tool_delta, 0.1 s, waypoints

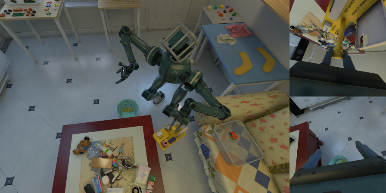R -215 990 804, -74 67 -3, -5 -1 100, 110. L 223 917 309, -44 70 -56, 79 1 -61, 31. Base. Camera 1738, 3 85 52, 100 -3 0

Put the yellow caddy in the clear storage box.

R501500500499500501500 L510551480489500489483 B500500499
